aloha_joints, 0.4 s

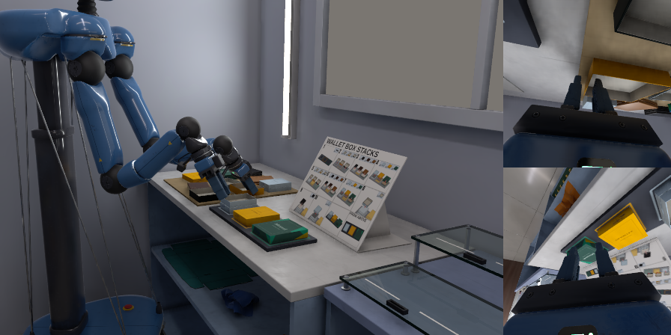R joints 20 8 123 4 -102 -6, 515 -359 129, 47 -10 -88, 21 98 0, 32. L joints -29 22 83 -27 -84 52, 618 38 36, 50 25 -83, -44 90 0, 24. Torso joints 637. Base. Camera 547 -1752 513, 4 98 -21, 100 -4 1
[-0.501, 0.378, 1.446, -0.480, -1.467, 0.915, 0.25, 0.350, 0.133, 2.145, 0.067, -1.777, -0.105, 0.35, 0.637, 0.000, 0.000, 0.000]

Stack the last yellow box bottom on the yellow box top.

[-0.502, 0.376, 1.446, -0.480, -1.464, 0.917, 0.00, 0.350, 0.133, 2.144, 0.067, -1.777, -0.105, 0.35, 0.637, 0.000, 0.000, 0.000]
